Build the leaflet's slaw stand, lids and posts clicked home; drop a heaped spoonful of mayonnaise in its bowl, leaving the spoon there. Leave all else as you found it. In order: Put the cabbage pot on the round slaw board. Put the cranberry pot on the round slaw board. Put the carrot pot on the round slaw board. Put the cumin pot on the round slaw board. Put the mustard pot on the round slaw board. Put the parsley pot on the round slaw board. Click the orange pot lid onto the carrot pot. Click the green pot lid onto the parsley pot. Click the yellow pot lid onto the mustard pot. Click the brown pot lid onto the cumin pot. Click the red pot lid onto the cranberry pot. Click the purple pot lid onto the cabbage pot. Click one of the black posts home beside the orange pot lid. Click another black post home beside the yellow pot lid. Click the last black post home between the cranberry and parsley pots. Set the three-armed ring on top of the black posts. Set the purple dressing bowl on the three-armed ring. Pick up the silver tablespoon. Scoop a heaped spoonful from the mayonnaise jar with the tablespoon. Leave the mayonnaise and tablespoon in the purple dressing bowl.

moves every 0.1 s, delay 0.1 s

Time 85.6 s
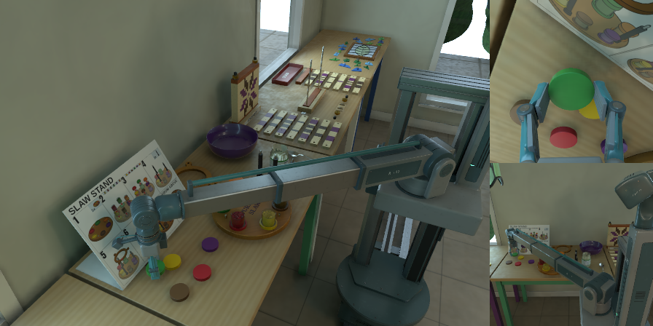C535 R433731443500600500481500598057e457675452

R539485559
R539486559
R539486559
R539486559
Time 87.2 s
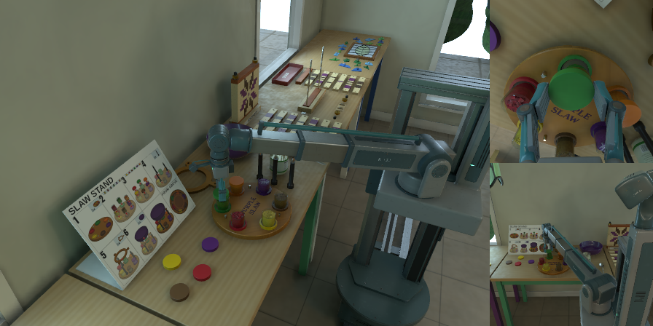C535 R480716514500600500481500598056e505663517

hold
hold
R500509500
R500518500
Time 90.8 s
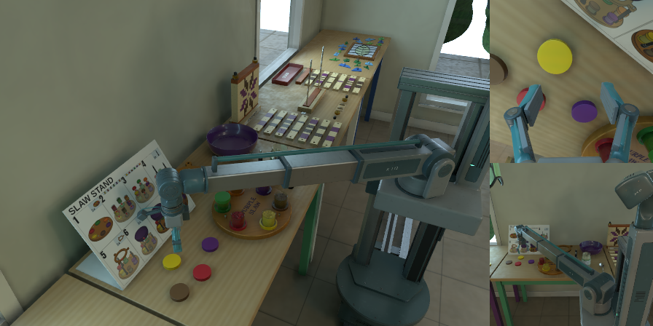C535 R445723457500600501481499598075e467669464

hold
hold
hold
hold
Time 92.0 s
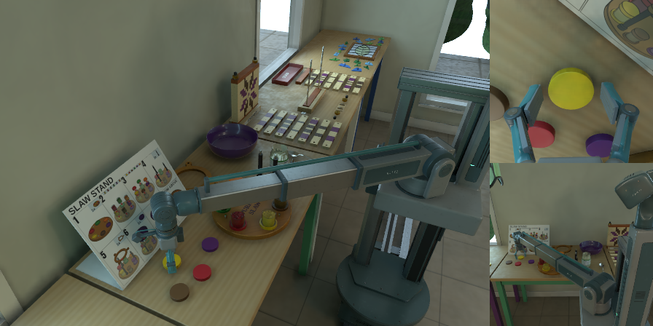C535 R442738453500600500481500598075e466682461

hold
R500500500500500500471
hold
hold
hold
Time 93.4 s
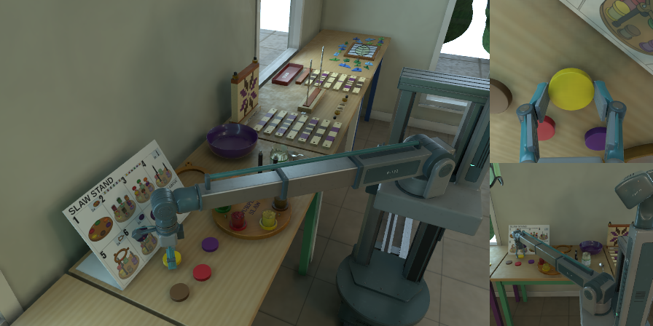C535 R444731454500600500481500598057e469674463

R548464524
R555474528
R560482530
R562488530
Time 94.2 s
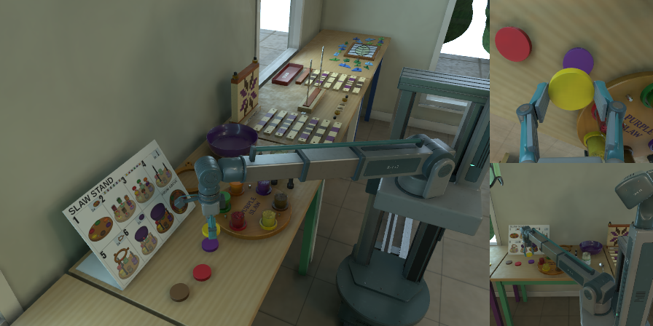C535 R479717472499600500481500598057e505663480

R563495532
R563495532
R563496532
R563497531
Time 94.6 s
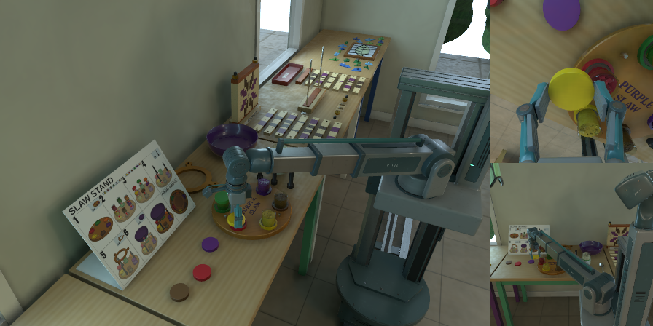C535 R499715482499600500481500598057e526662490

R560499530
R552502526
R540506520
R525506512
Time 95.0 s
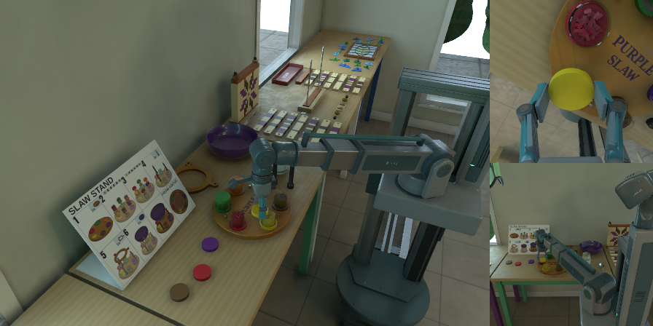C535 R517715491499600500481500598057e543663498

hold
hold
hold
hold
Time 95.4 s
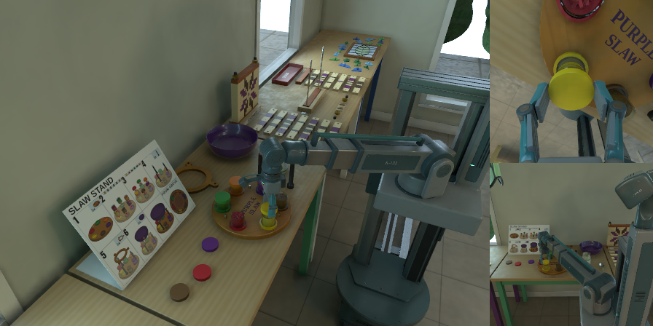C535 R522716494500600500481500598057e546664499

R500506500
R500512500
R500517500
R500518500
R500518500
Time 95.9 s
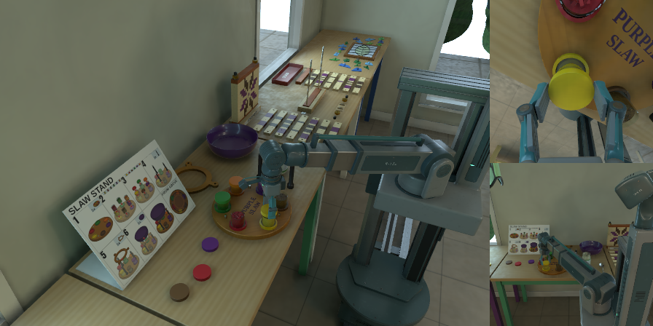C535 R522720494500600500481500598057e546667499

R500516500
R501512500
hold
hold
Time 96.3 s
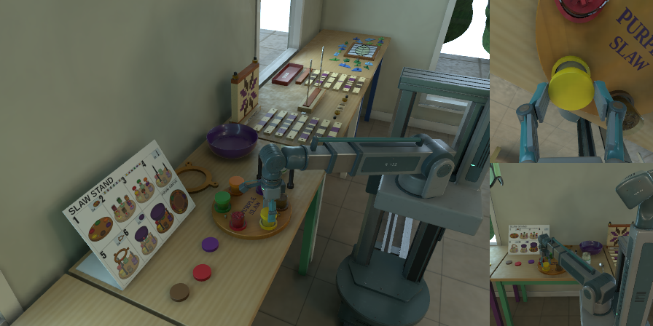C535 R522722493499600500481500598057e546669499

hold
R500506500
R500501500500500499514
R500500500
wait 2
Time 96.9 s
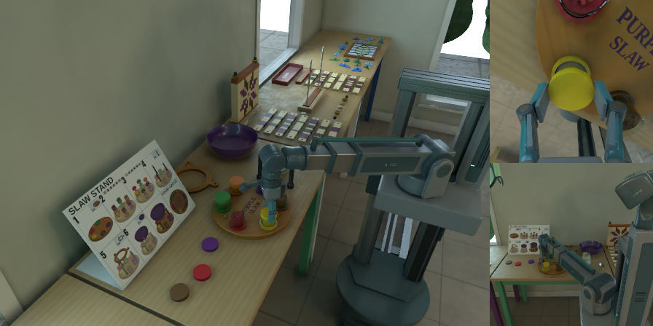C535 R522722493500600500481500598057e546669499

hold
hold
R500499500
hold
hold
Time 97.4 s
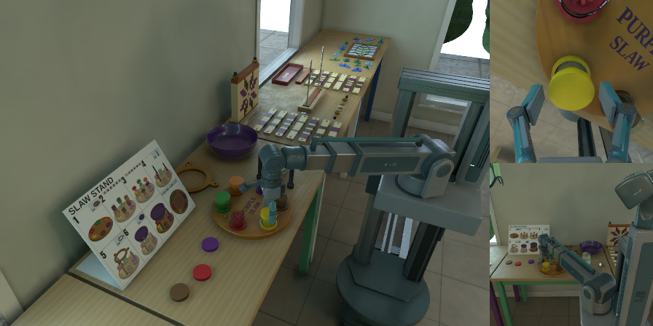C535 R522722493500600500481500598071e546669499

hold
R499490499
R496480496
R484473485
R471473472
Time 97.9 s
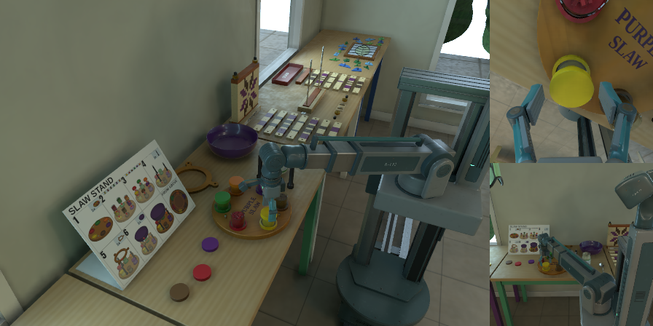C535 R521718493500600500481500598071e545665498

R459481460
R452491453
R449501450
R448507449500500500503
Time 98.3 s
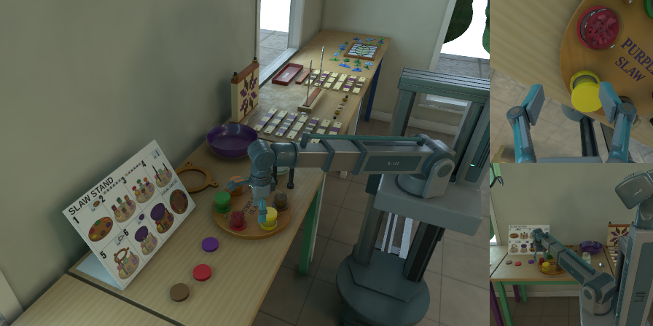C535 R509712481500600500481500598071e530660486

R449510449
R449511449
R449512449
R448513449
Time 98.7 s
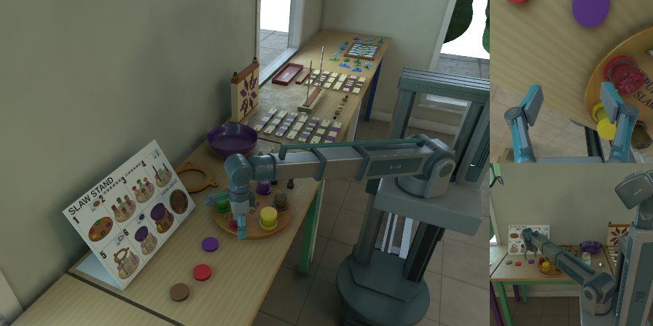C535 R494715466500600501481500598074e517662475

R448512449
R449512449
R449512449
R449513449
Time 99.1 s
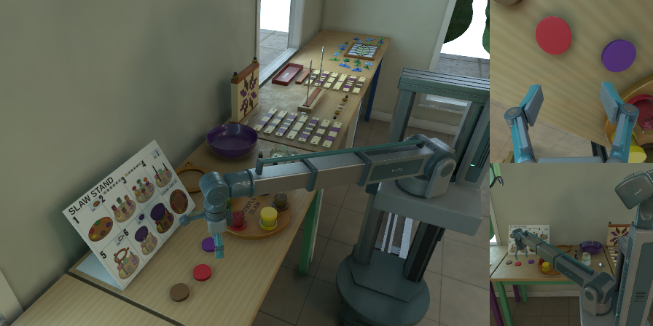C535 R476719448500600501481500598074e496666455

R449512449
R450512451
R456510457
R465509466
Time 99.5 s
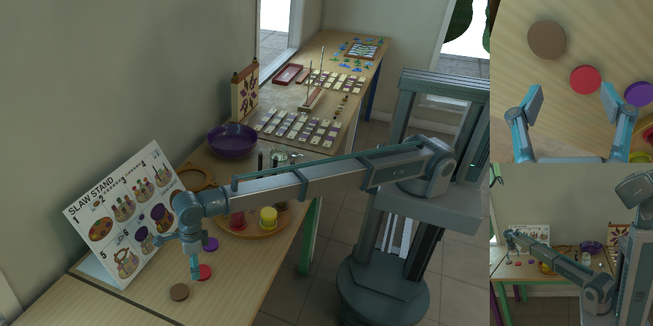C535 R460723432500600501481500598074e480669440

R478505479
hold
hold
hold
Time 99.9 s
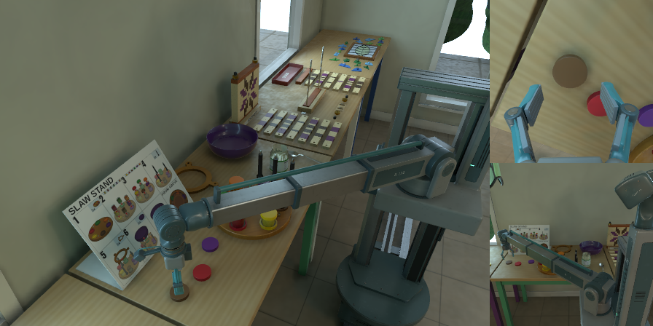C535 R452725425500600500481500598074e475670436

hold
R500512500
R500524500
R500535500
R500538500
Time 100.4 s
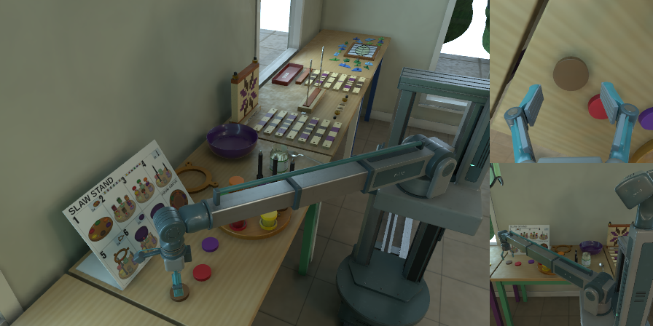C535 R452728425500600500481500598074e475673436

R500529500
hold
hold
hold
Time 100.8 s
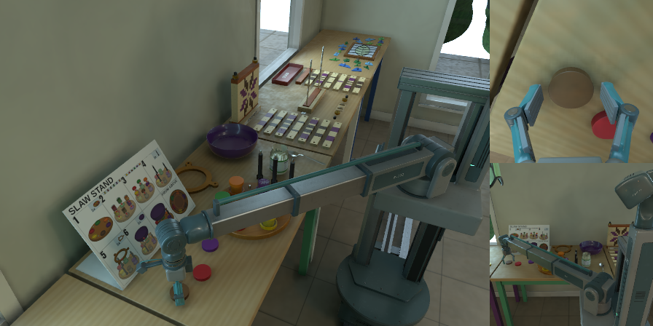C535 R452738425500600500481500598074e475682436

hold
R500500500500500500472
hold
hold
hold
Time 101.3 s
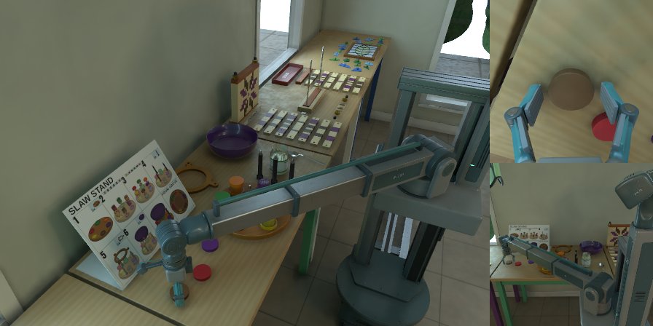C535 R452738425500600500481500598068e475682436

hold
hold
hold
hold
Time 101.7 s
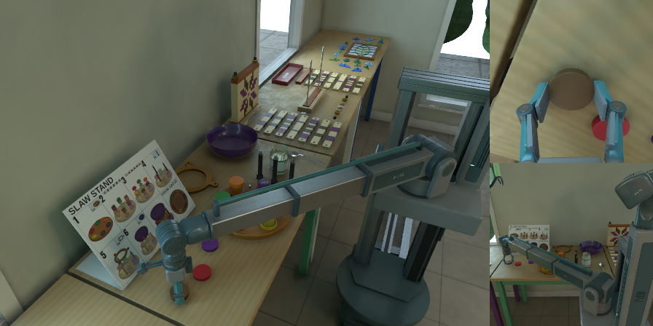C535 R452738425500600500481500598057e475682436

R501489501
R504478504
R514466516
R525462529
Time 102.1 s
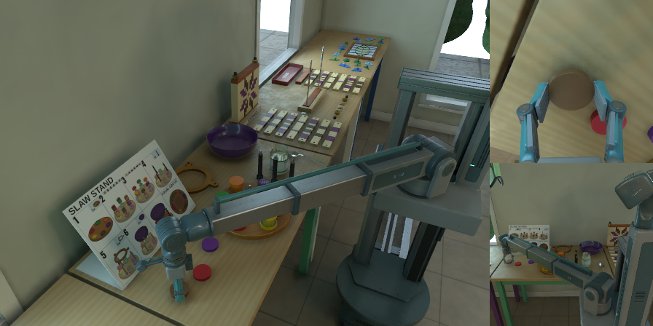C535 R454733426500600500481500598057e476677437

R537465542
R544472549
R548480553
R549485555
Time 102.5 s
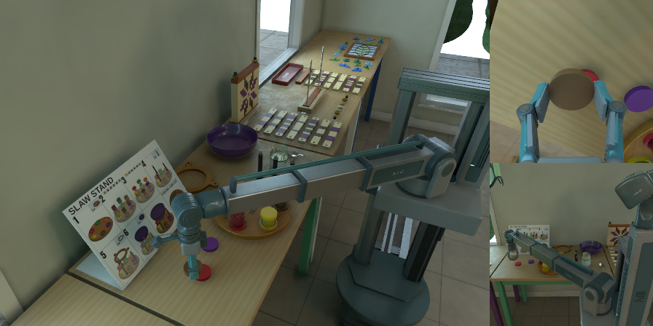C535 R466723440500600500481500598057e489668450

R550489556
R550491556
R550491556
R550491557
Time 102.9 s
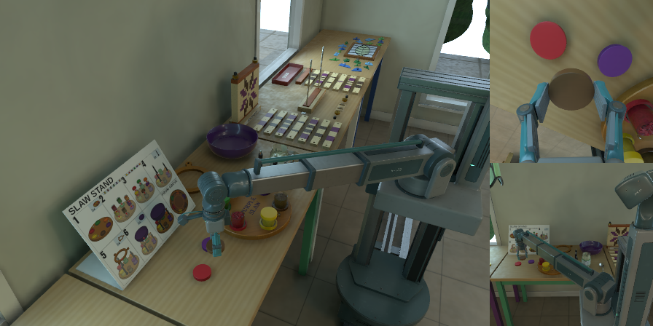C535 R482719458500600500481500598057e505665467

R550492556
R550492557
R551491556
R551491557
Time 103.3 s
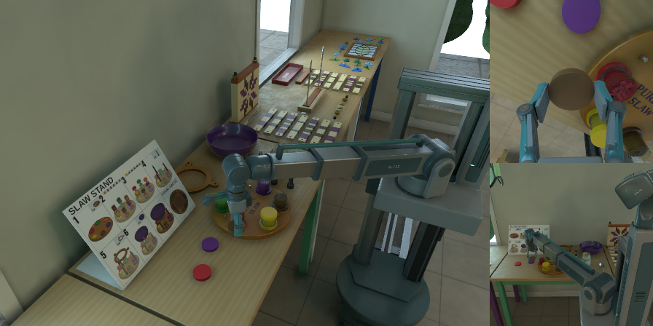C535 R498716477500600500481500598057e522663484

R551492556
R550492556
R550492556
R550493556
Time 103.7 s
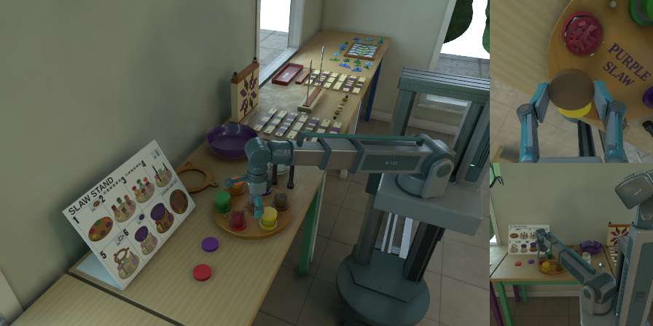C535 R514714495500600500481500598057e538661500

R550496557
R549500555
R541507546
R531513534
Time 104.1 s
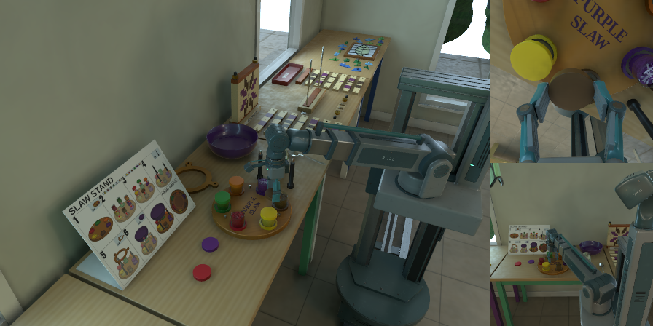C535 R528713511500600500481500598057e550661512

R518512520
hold
hold
hold
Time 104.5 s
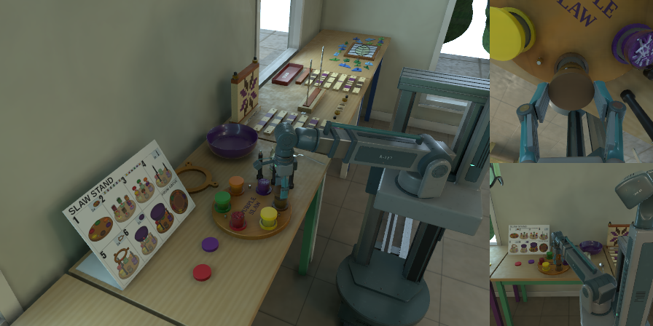C535 R534716518500600500481500598057e559664520

hold
R500506500
R500512500
R500517500
R500518500
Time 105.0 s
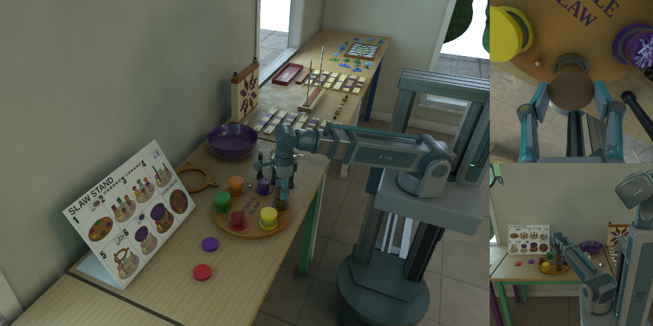C535 R534719518500600500481500598057e559667520

R500518500
R500516500
R500512500
R500512500
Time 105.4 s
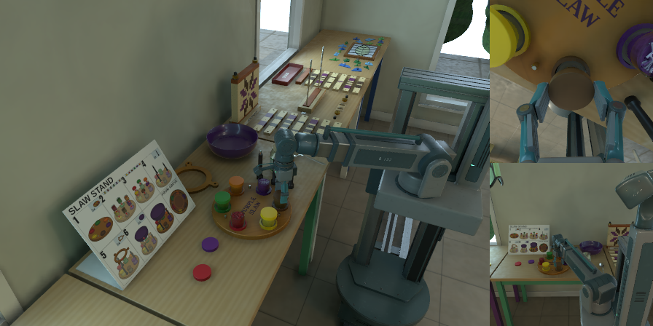C535 R534722518500600500481500598057e559669520

hold
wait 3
R500505500
R500501500500500500514
R500500500
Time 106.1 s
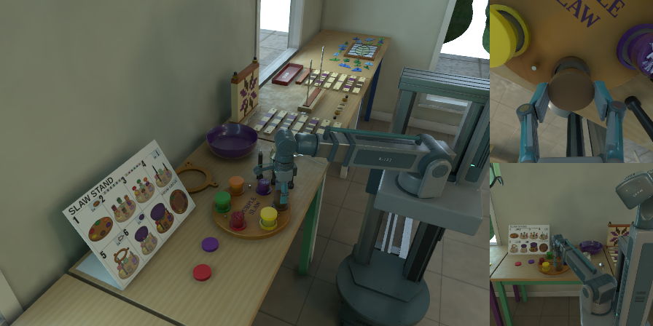C535 R534722518500600500480500598058e559670520

hold
hold
hold
R500499500
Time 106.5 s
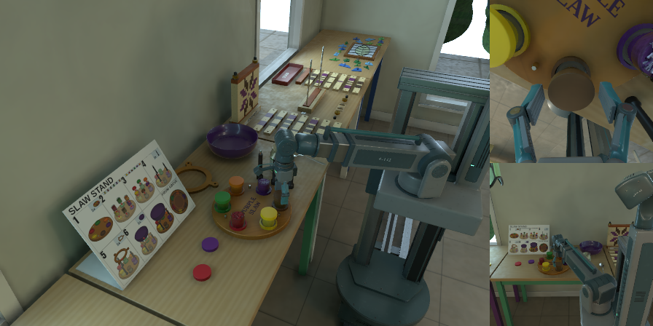C535 R534722518500600500480500598071e559670520

hold
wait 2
R499490499
R495479495
R484471483
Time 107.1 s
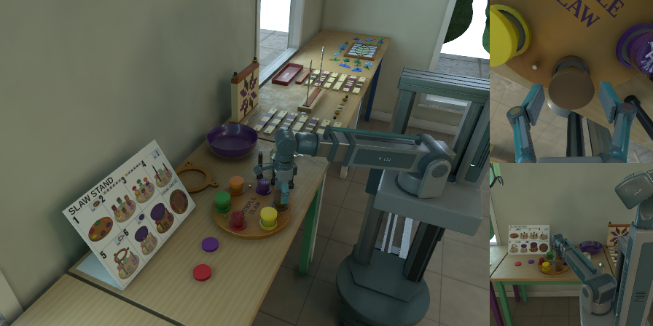C535 R534720517499600500480500598071e559667519

R472471469
R460480456
R454489449
R451499446
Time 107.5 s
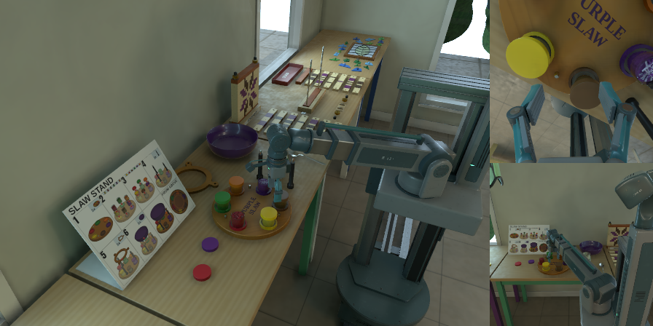C535 R523712506500600500480500598071e548661509

R451505445500500500503
R450508444
R450509444499500500504
R450510444
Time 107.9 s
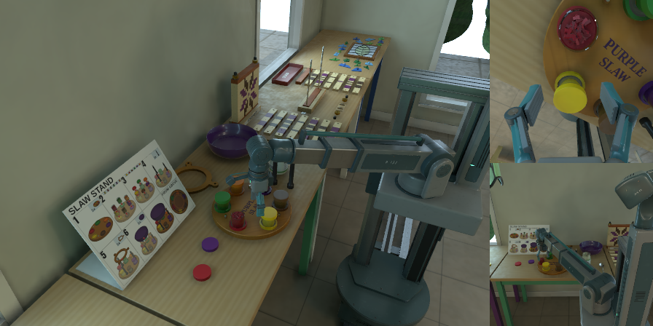C535 R507714488500600501480499598075e531662494

R450510445
R450510445
R450510445
R451511444
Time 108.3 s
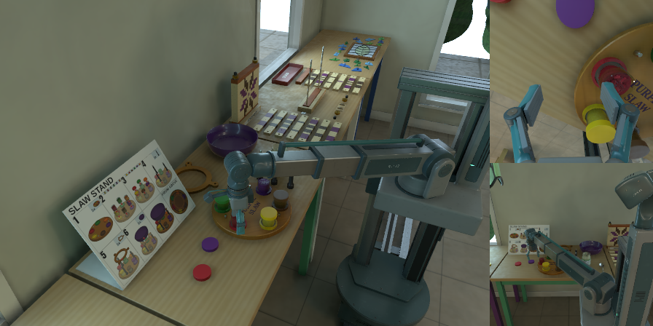C535 R491717470500600500481500598075e515664478

R451511444
R451512445
R452513447
R459515455
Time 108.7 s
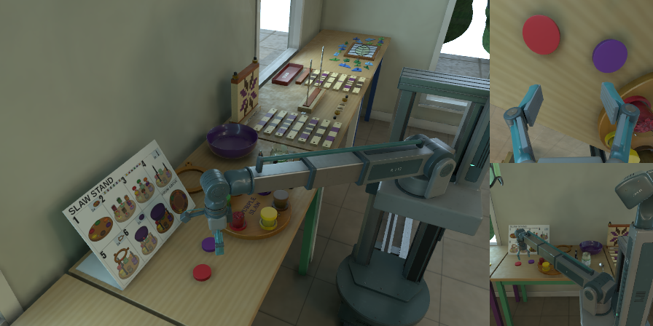C535 R476721452500600500480500598075e499667462

R469515465
R481511479
R491507489
hold
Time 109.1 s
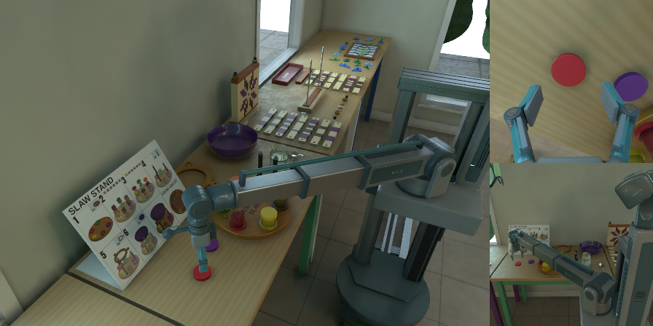C535 R468725444500600500480500598075e491670454

hold
hold
R500511500
R500523500
R500535500
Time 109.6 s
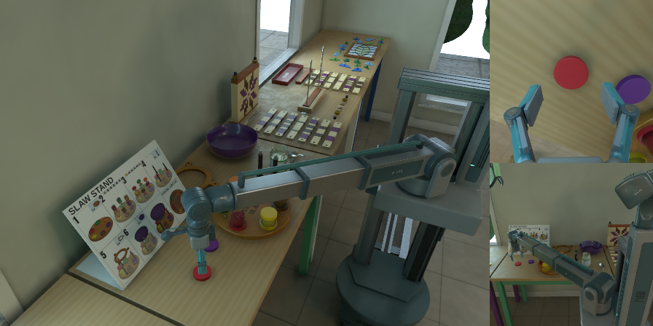C535 R468726443500600500480500598075e490671453

R499538500
R500529500
hold
hold
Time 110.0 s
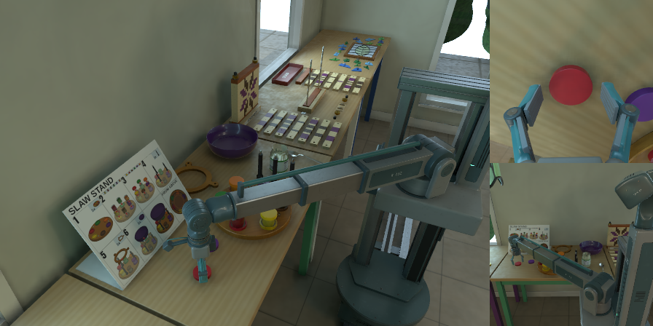C535 R467737443500600500480500598075e490680453

hold
hold
hold
R500500500500500500471
hold
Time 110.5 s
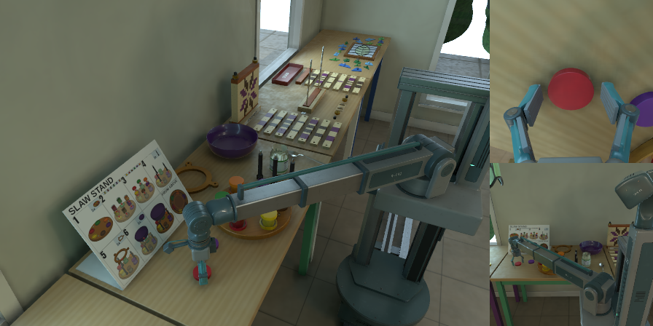C535 R468738443500600500480500598075e491682453

hold
hold
hold
hold
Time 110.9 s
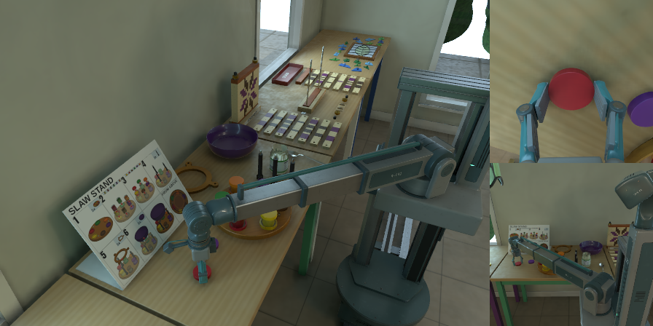C535 R468738443500600500480500598057e491682453

hold
hold
R500491500
R502481503
R508468514
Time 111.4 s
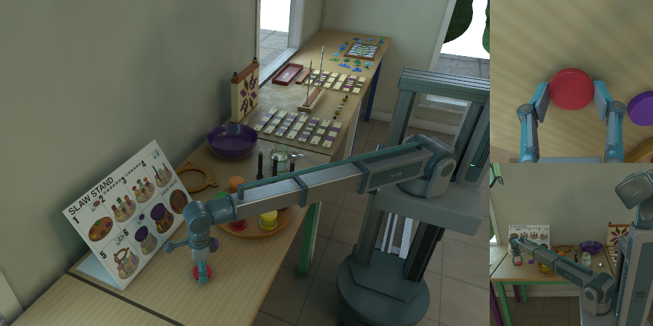C535 R468736443500600500480500598057e491680453

R515461527
R522461540
R528467549
R531474555
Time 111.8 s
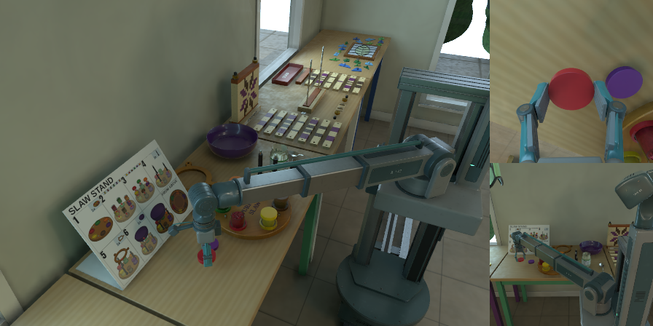C535 R472725452500600499480500598057e494672459

R533479557
R533483559
R533486559
R533489560
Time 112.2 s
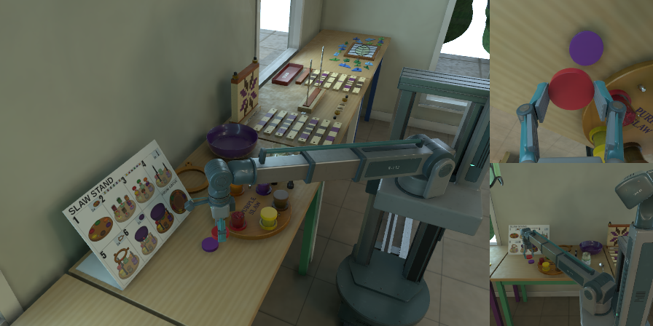C535 R483718470500600499480501598057e505665476

R532490558
R528495550
R522500539
R514503523
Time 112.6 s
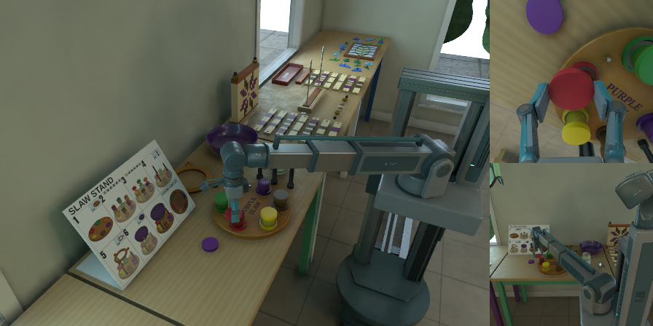C535 R493716489500600499480501598057e517663495

R507502512
hold
hold
hold
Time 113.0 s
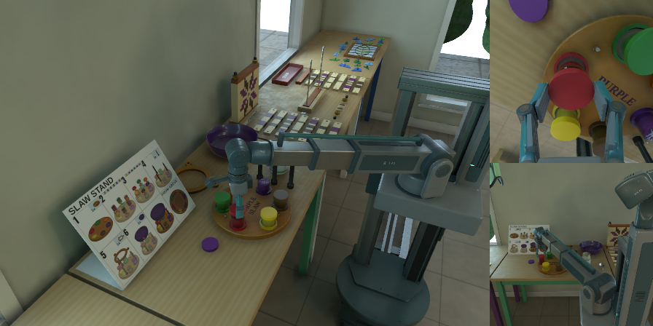C535 R495716492500600500480500598057e519663497

R500506500
R500512500
R500517500
R500518500
R500518500
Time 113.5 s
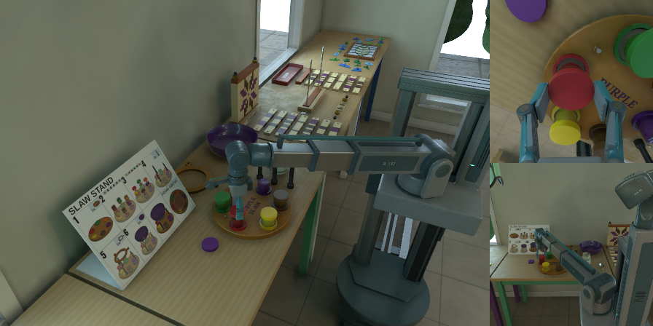C535 R495720492500600500480500598057e519667498

R500516500
R500512500
hold
R500512500
